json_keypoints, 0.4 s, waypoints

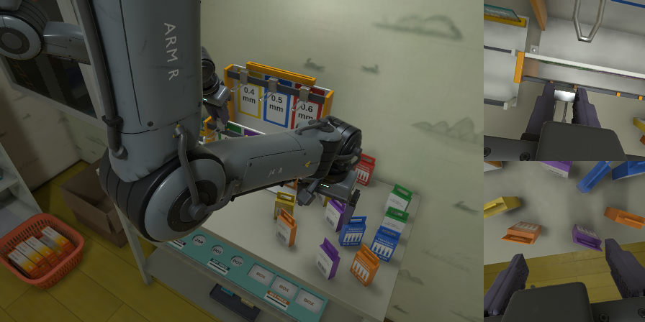R 373 -226 191, 13 3 -99, 26 -97 0, 94. L 421 179 222, 36 9 -93, 24 -97 0, 25. Base. Camera -98 -459 753, 52 55 -65, 72 -69 -1
{"right": {"points": [357.7, -230.0, 310.3, 358.8, -170.8, 191.4, 388.1, -281.0, 191.5]}, "left": {"points": [377.2, 168.1, 333.1, 426.1, 157.4, 221.8, 415.3, 200.9, 221.9]}, "base": [0.0, 0.0, 0.000]}

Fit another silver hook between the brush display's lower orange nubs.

{"right": {"points": [357.9, -230.2, 310.1, 359.0, -171.0, 191.2, 388.4, -281.1, 191.3]}, "left": {"points": [384.1, 170.0, 320.6, 432.6, 161.3, 209.3, 422.7, 200.9, 209.3]}, "base": [-0.3, -0.1, 0.000]}
